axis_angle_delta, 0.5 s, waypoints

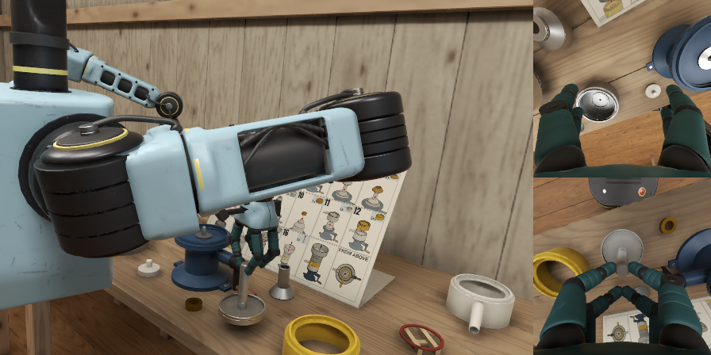R 403 -2 133, 0 0 -100, -2 100 0, 13, tips 19 -14 130, 19 15 131, -19 6 127, -19 -6 127. L 381 384 181, 0 0 -100, -15 -99 0, 112, tips 19 66 131, 19 -66 131, -19 -66 131, -19 66 131. Base. Camera -16 -594 473, 58 79 -22, 82 -57 9

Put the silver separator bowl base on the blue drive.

right position: -4.3 0.1 0.8; rotation: -0.04 0.40 0.91 0.7; gripper: 0.0; thumb: 0.0 1.3 -0.5; index: 0.0 -2.0 -0.9; middle: 0.0 -0.9 -0.4; ring: 0.0 0.9 -0.4
left position: 0.0 0.0 0.0; rotation: -0.07 -0.23 0.97 0.5
